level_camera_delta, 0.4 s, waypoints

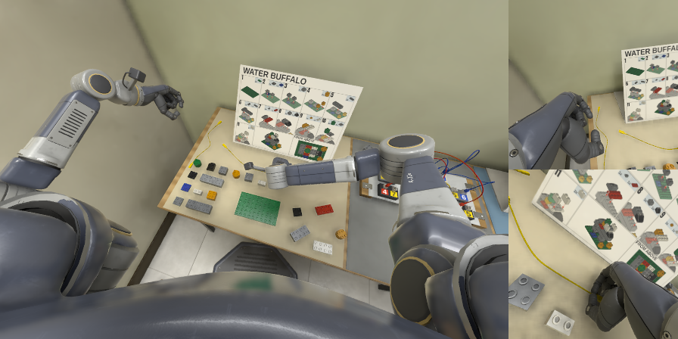R 89 674 355, 0 100 0, 31 0 95, 0, tips 18 38 106, 19 53 108, 6 43 69, -10 40 61, -21 40 55. L -256 442 483, 50 86 -5, -10 0 -100, 13, tips 17 -27 106, 17 -67 107, 6 -43 75, -10 -40 66, -21 -39 59. Base. Camera 669, 0 87 49, 100 0 0

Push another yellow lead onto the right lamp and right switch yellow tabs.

R500500500500500500501t500505498i501495498m500500495r500500496l500500497 L500500500500500500501t500501500i500500500m500500500r501500500l501500500 B500500500
